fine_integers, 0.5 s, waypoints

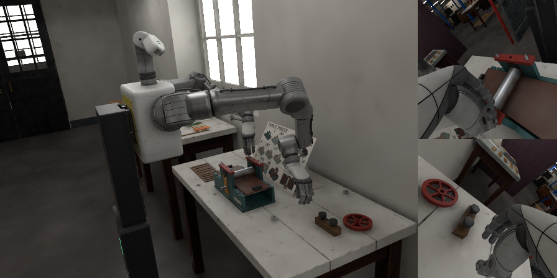R 555 -278 104, -10 -2 -100, -11 -99 3, 40, tips 14 23 134, 25 79 135, 6 79 136, -11 79 132. L 528 122 199, 1 -3 -100, 49 87 -2, 18, tips 16 -32 134, 24 -66 135, 6 -67 135, -11 -61 132. Base. Camera -210 -1280 794, 34 89 -31, 92 -39 -11
55487,-27799,10363,31086,-1665,-1475,3996,1402,2270,13382,2514,7873,13533,634,7899,13563,-1147,7936,13155,52819,12182,19900,7932,30188,-469,1820,1557,-3221,13378,2450,-6575,13509,606,-6748,13527,-1150,-6093,13160,0,0,0

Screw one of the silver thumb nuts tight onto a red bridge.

55554,-27816,10300,31097,-1664,-1483,4021,1387,2280,13382,2512,7877,13530,632,7903,13559,-1142,7913,13172,52923,12204,19212,10559,29389,-524,240,1553,-5146,12825,2345,-5731,13246,605,-6012,13287,-1151,-6087,13162,4,3,-2
